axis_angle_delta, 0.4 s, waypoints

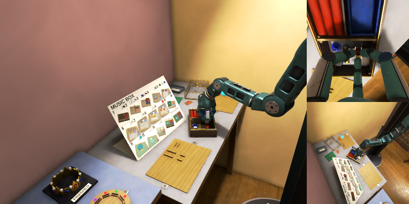R 264 -393 51, 0 -1 -100, -62 78 -1, 12, tips 0 -14 151, 12 7 151, -13 7 151. Base. Camera 727 496 734, -17 -86 -48, -96 25 -10

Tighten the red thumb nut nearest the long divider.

position: -0.1 0.2 2.7; rotation: -0.02 -0.03 1.00 4.5; gripper: 2.0; thumb: 0.0 -0.5 0.1; index: 0.3 0.2 0.1; middle: -0.2 0.1 0.1
base: 0.0 0.0 0.0
